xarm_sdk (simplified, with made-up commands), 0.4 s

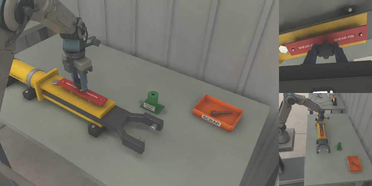R 520 68 160, 1 -1 -100, -20 -98 0, 39. Base. Camera -62 -509 764, 68 38 -63, 51 -86 3
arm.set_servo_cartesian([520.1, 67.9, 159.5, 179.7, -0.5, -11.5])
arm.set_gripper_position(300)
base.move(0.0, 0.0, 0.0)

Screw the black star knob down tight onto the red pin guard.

arm.set_servo_cartesian([521.1, 67.8, 159.4, 179.7, -0.5, -11.5])
arm.set_gripper_position(222)
